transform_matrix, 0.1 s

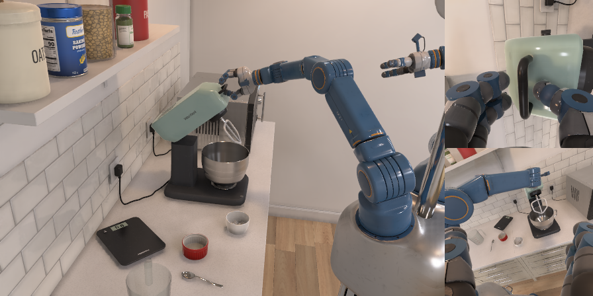R 275 -154 1533, 70 66 -27, 55 -75 -37, 115, tips 0 -72 116, 15 70 117, -15 70 117. L 749 156 1387, 75 55 -35, -25 -25 -93, 25, tips 0 28 116, 15 -19 118, -15 -20 117. Camera -431 1076 1835, 71 -55 -43, -60 -80 5
right matrix: 0.449 0.553 0.702 0.275 -0.109 -0.746 0.657 -0.154 0.887 -0.372 -0.275 1.533; gripper: 0.115; thumb: 0.000 -0.072 0.116; index: 0.015 0.070 0.117; middle: -0.015 0.070 0.117
left matrix: 0.606 -0.252 0.755 0.749 -0.794 -0.254 0.552 0.156 0.053 -0.934 -0.354 1.387; gripper: 0.025; thumb: 0.000 0.028 0.116; index: 0.015 -0.019 0.118; middle: -0.015 -0.020 0.117

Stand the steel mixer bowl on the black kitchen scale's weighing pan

right matrix: 0.449 0.553 0.702 0.275 -0.109 -0.746 0.657 -0.154 0.887 -0.371 -0.275 1.533
left matrix: 0.606 -0.252 0.754 0.743 -0.794 -0.255 0.553 0.152 0.052 -0.934 -0.355 1.387; gripper: 0.024; thumb: 0.000 0.026 0.116
